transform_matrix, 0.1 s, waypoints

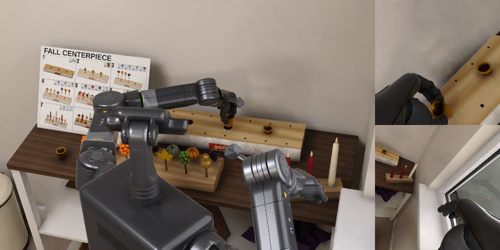R 188 -262 459, 0 0 -100, 100 0 0, 96, tips 15 -12 123, 21 106 124, 4 106 125, -13 107 122, -28 104 102. L 633 343 116, 8 3 -100, -94 -32 -8, 21, tips 15 -27 124, 23 -64 125, 6 -62 125, -10 -41 57, -22 -41 51. Base. Camera -560 -802 1446, 51 58 -63, 72 -69 -6
right matrix: 0.000 1.000 0.001 0.188 1.000 0.000 0.002 -0.262 0.002 0.001 -1.000 0.459; gripper: 0.096; thumb: 0.015 -0.012 0.123; index: 0.021 0.106 0.124; middle: 0.004 0.106 0.125; ring: -0.013 0.107 0.122; little: -0.028 0.104 0.102
left matrix: 0.318 -0.945 0.078 0.633 -0.948 -0.316 0.034 0.343 -0.007 -0.085 -0.996 0.116; gripper: 0.021; thumb: 0.015 -0.027 0.124; index: 0.023 -0.064 0.125; middle: 0.006 -0.062 0.125; ring: -0.010 -0.041 0.057; little: -0.022 -0.041 0.051
base: 0.000 0.000 0.000

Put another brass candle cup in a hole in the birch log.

right matrix: 0.000 1.000 0.000 0.187 1.000 0.000 0.001 -0.262 0.001 0.000 -1.000 0.460
left matrix: 0.327 -0.942 0.079 0.644 -0.945 -0.326 0.024 0.359 0.003 -0.083 -0.997 0.097; gripper: 0.007; thumb: 0.016 -0.039 0.120; index: 0.022 -0.059 0.123; middle: 0.006 -0.056 0.122; ring: -0.010 -0.043 0.056; little: -0.021 -0.041 0.051
base: 0.000 0.000 -0.001
